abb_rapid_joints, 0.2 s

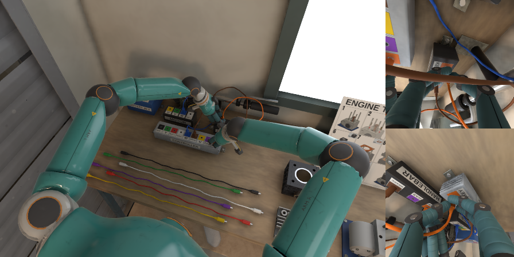R joints 123 51 -107 101 78 -39 -63, 582 -21 875, 39 32 -86, -82 54 -18, 2, tips 0 -7 142, 12 4 144, -12 20 148. L joints 117 40 -102 65 -64 41 60, 685 7 880, 31 -41 -86, 92 34 17, 2, tips 0 7 142, 12 -4 144, -12 -19 147. Torso joints 416. Base. Camera 5 -138 1685, 57 22 -79, 34 -94 -2
T_ROB_R: MoveAbsJ [122.8,50.6,-106.5,101.1,78.3,-39.2,-63.3], vmax, fine, tool0;
T_ROB_R: g_MoveTo 2.0;
T_ROB_R: Set_thumb [0.0,-7.0,141.5];
T_ROB_R: Set_index [11.5,4.4,143.5];
T_ROB_R: Set_middle [-11.5,19.7,147.8];
T_ROB_L: MoveAbsJ [117.1,40.0,-102.1,65.5,-64.0,40.7,60.0], vmax, fine, tool0;
T_ROB_L: g_MoveTo 2.0;
T_ROB_L: Set_thumb [0.0,7.4,141.8];
T_ROB_L: Set_index [11.5,-4.1,143.5];
T_ROB_L: Set_middle [-11.5,-19.3,147.2];
Set_torso [415.7];
Set_base [0.0,0.0,0.0];

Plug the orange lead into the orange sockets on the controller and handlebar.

T_ROB_R: MoveAbsJ [124.7,49.6,-106.7,102.3,76.7,-42.1,-60.9], vmax, fine, tool0;
T_ROB_R: g_MoveTo 15.1;
T_ROB_R: Set_thumb [0.0,-16.0,144.5];
T_ROB_R: Set_index [11.5,15.4,145.5];
T_ROB_R: Set_middle [-11.5,17.7,146.8];
T_ROB_L: MoveAbsJ [119.7,39.7,-104.4,67.5,-66.6,40.2,63.7], vmax, fine, tool0;
T_ROB_L: g_MoveTo 14.9;
T_ROB_L: Set_thumb [0.0,16.4,144.8];
T_ROB_L: Set_index [11.5,-15.1,146.5];
T_ROB_L: Set_middle [-11.5,-17.3,147.2];
Set_base [-0.2,0.0,0.0];
